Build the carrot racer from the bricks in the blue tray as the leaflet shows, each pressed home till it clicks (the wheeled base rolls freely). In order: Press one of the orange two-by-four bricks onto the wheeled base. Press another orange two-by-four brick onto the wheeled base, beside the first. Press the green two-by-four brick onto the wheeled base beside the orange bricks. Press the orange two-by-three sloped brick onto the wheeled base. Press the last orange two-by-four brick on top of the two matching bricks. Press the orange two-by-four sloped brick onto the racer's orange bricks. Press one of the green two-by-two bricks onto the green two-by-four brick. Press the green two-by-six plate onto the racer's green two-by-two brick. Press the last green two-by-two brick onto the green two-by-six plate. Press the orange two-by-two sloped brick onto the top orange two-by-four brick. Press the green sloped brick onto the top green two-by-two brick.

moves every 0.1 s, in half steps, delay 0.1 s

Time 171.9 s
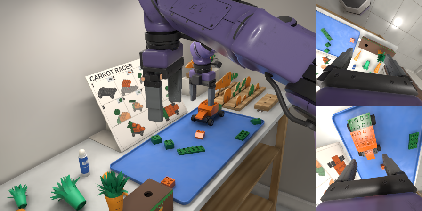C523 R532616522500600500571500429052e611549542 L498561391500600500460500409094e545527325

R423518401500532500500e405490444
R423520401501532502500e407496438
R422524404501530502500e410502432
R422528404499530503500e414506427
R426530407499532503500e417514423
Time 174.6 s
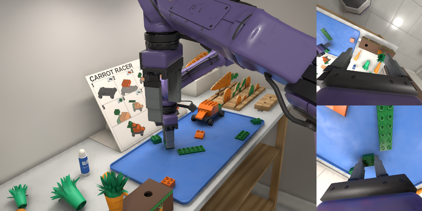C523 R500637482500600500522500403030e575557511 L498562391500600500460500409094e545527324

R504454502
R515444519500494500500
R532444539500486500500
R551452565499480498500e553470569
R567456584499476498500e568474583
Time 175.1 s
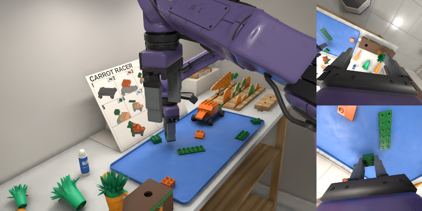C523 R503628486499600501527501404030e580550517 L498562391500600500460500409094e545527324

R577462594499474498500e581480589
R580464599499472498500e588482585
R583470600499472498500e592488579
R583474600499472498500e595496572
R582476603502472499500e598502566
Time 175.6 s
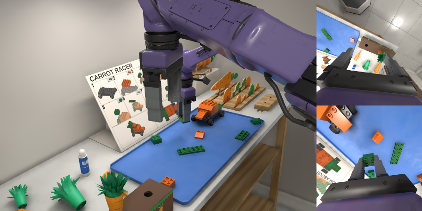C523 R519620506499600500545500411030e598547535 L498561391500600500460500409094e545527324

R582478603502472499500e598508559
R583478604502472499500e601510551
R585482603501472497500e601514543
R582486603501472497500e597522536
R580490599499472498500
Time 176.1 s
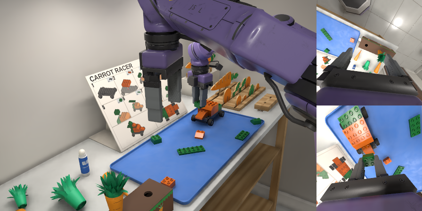C523 R536616527499600500562500422030e620550546 L498562391500600500460500409094e545527324

R572494590500472500500
R563500577500472500500
R547508558502476499500
R532514539501480497500
R517516522502486499500
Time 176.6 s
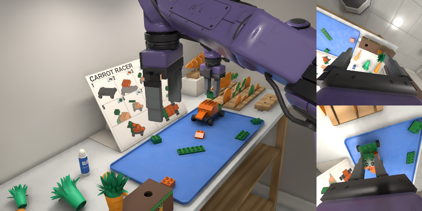C523 R550615544499600500576500436030e634554549 L498561391500600500460500409094e545527325

R509512511
R502508503
hold
hold
hold
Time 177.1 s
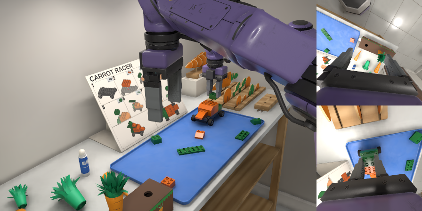C523 R551617546500600500579500439030e635555550 L498561391500600500460500409094e545527325

R499508498
R498518497
R499526494
R497526495
R498520497
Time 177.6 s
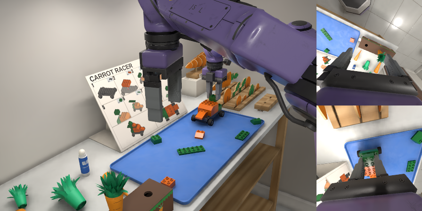C523 R551621546500600500579500439030e634556550 L498562391500600500460500409094e545527325

R499514498
R500512500
R500510500
R500512500
R500516500
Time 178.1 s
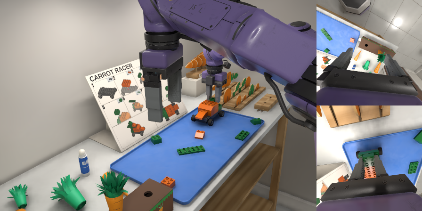C523 R551623545499600500579500439030e634556550 L498561391500600500460500409094e545527325

R500522500
R501526502
R501522502
hold
hold
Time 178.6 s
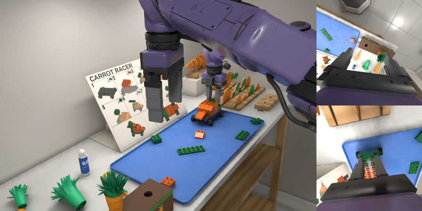C523 R550624545499600500579501439030e633557550 L498561390500600500460500409094e545527324

hold
hold
R502512503
R502504503499500498513
R502500503
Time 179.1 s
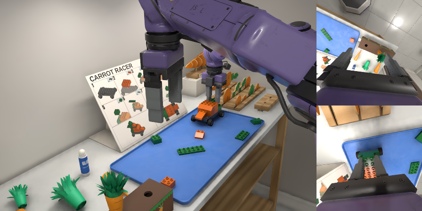C523 R551625545499600500579501439038e634557550 L498562391500600500460500409094e545527325

R501498502
hold
R501492497
R502474499e503500501
R498454497
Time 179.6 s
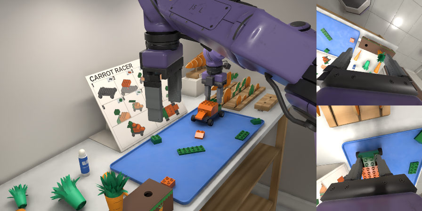C523 R551622545500600500579500439043e634556550 L498561391500600500460500409094e545527325

R489450476500506500500
R477460451500512500500
R461478421500520500500
R450492402500526500500
R446502390500528500500e424474479
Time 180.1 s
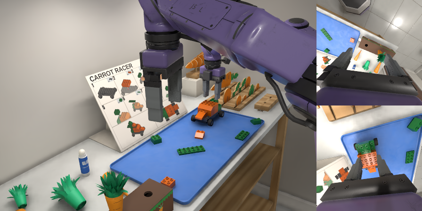C523 R545616534500600500573500432043e628551548 L498561391500600500460500409094e545527324

R445508384500528500500e418476473
R444512382500528500500e412480467
R444516382498528501500
R442518383498528501500
R442520383498528501500
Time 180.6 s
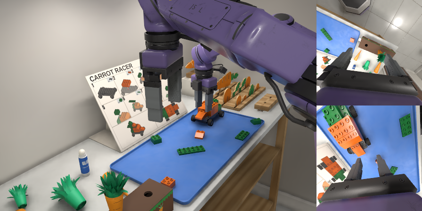C523 R533618509500600500557500418043e609546541 L498561391500600500460500409094e545527325

R443522385498530501500e409490442
R445524384498530501500e413494437
R445528389498528501500e415502433
R447528392501528502500e420506429
R452530405501528502500
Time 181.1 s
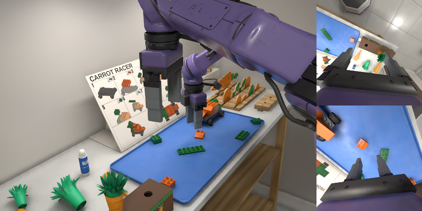C523 R521624485501600500538500408043e590545527 L498561391500600500460500409094e545527324

R460530419499528503500
R471530441498526501500
R480528461498522501500
R488518479
hold
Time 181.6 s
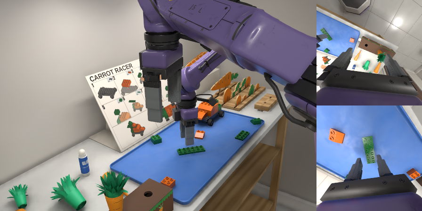C523 R515630473501600500521500402043e581547517 L498562391500600500460500409094e545527325

R499502498
hold
hold
R500520500500502500487
R500538500
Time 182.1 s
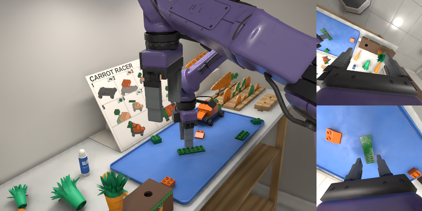C523 R515631472500600500520500402035e581547516 L498561391500600500460500409094e545527324

R500546500
R500538500e494524501
R500524500
hold
hold
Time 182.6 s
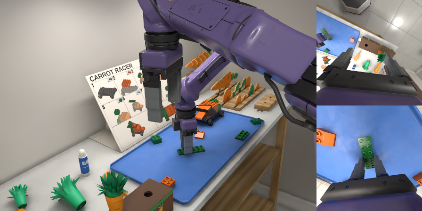C523 R515638472500600500520500402030e579551516 L498562391500600500460500409094e545527325

R500500500501500502469
hold
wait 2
R500498500
R500478500
R502456503500498500500
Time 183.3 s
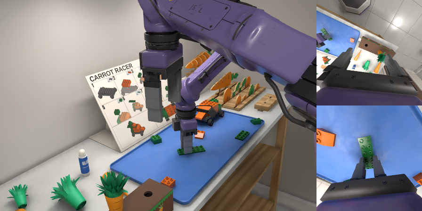C523 R515637472500600500520500402025e579550516 L498562391500600500460500409094e545527325

R512440525500492500500
R524440551499484498500e541474543
R539446579499478498500e561480566
R550452603499472498500e574488577
R556458618500470500500e586492582
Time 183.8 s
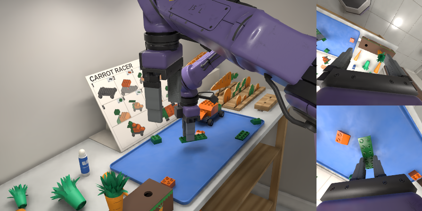C523 R519626481500600500529500404025e589545526 L498562391500600500460500409094e545527325

R559464623500468500500e593498578
R560468625502468499500e596504571
R563470625501466497500e596512562
R562472628501466497500e596516555
R562476628501468497500e597520548
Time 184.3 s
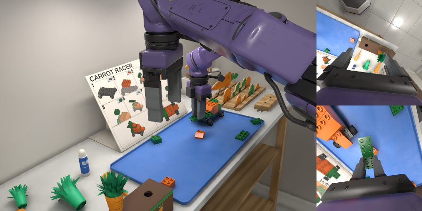C523 R532618507499600499551500414025e610546541 L498562391500600500460500409094e545527324

R562480628502468499500e593526541
R560484625502468499500
R556492613502468499500
R548498599502468499500
R537508576502470499500
